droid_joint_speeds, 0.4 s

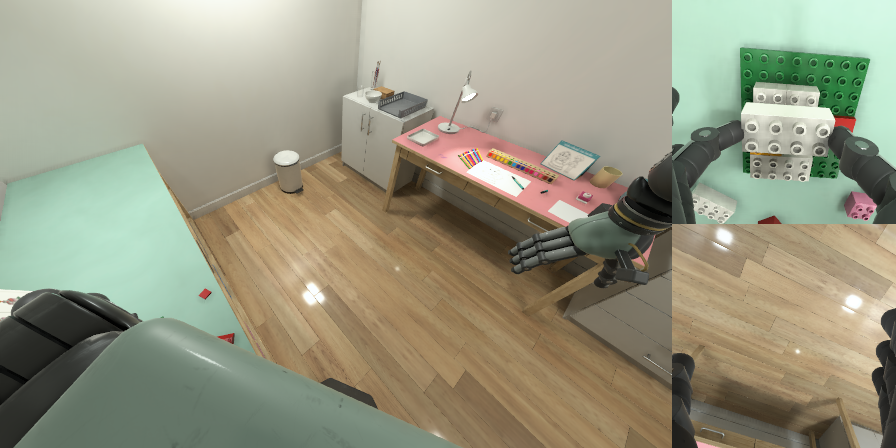R joints -39 134 40 111 -70 27 55, 491 -317 400, 0 0 -100, 0 100 0, 126, tips 0 -75 145, 23 74 147, 0 74 147, -23 74 147. L joints -8 12 76 94 37 -107 40, 81 679 88, 0 0 -100, 88 -47 0, 57, tips 0 40 145, 23 -78 145, 0 -35 146, -23 -78 145. Torso joints 856. Base. Head 20 49. Camera 126 27 799, 62 22 -75, 34 -94 0

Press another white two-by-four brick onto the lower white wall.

[0.00, 0.00, 0.00, 0.00, 0.00, 0.00, 0.00, 0.00, 0.000, 0.000, 0.000, 0.000, 0.000, 0.000, 0.000, 0.000, 0.000, 0.000, 0.000, 0.000, 0.02, -0.01, 0.01, -0.02, 0.00, 0.03, -0.01, 0.66, 0.000, 0.000, 0.000, 0.000, 0.000, 0.000, 0.000, 0.000, 0.000, 0.000, 0.000, 0.000, 0.000, 0.000, 0.000, 0.000, 0.00, 0.00]
